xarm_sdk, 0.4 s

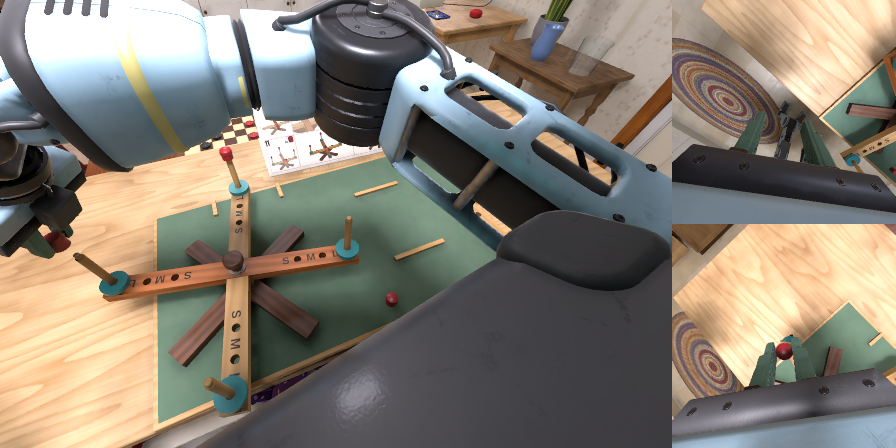R 537 172 1025, 28 34 -90, 79 -62 1, 22. L 339 336 1023, 0 -1 -100, 34 -94 1, 49. Base. Head -30 51. Camera 176 -38 1312, 54 -32 -78, -51 -86 0
right.set_servo_cartesian([537.2, 172.2, 1025.3, 179.3, -25.8, 52.1])
right.set_gripper_position(170)
left.set_servo_cartesian([339.1, 336.0, 1023.4, 179.5, 0.0, 20.2])
left.set_gripper_position(379)
base.move(0.0, 0.0, 0.0)
head.move(-30.3, 51.3)

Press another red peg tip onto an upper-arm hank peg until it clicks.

right.set_servo_cartesian([538.6, 173.0, 1020.6, 179.3, -25.8, 52.1])
right.set_gripper_position(97)
left.set_servo_cartesian([339.3, 336.0, 1023.1, 179.5, 0.1, 20.2])
base.move(0.0, 0.1, 0.0)
